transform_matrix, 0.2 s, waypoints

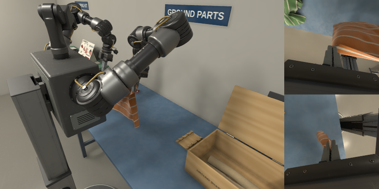R 353 -84 366, -32 -7 -95, -95 2 32, 2. L 360 288 364, -31 1 -95, -2 -100 0, 2. Base. Camera -119 -760 803, 53 69 -49, 79 -62 -1
right matrix: 0.003 -0.948 -0.318 0.353 -0.998 0.019 -0.067 -0.084 0.069 0.318 -0.946 0.366; gripper: 0.002
left matrix: 0.949 -0.019 -0.315 0.360 -0.017 -1.000 0.009 0.288 -0.315 -0.004 -0.949 0.364; gripper: 0.002
base: 0.000 0.000 0.000

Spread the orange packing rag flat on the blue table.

right matrix: 0.006 -0.934 -0.358 0.329 -0.998 0.015 -0.055 -0.086 0.056 0.358 -0.932 0.341; gripper: 0.004
left matrix: 0.932 -0.019 -0.363 0.337 -0.018 -1.000 0.007 0.289 -0.363 0.000 -0.932 0.339; gripper: 0.000
